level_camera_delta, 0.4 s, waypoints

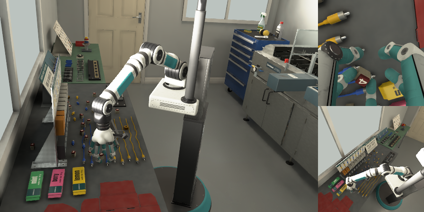R -182 819 1155, 5 100 -5, -87 2 -50, 48, tips 0 -32 146, 30 -10 147, 19 26 147, -19 26 147, -30 -10 147. Base. Camera 883, 4 42 90, 100 -8 0

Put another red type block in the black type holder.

R495477614500510500499t500501500i500500499m500500500r500499499l500502499 B500500500
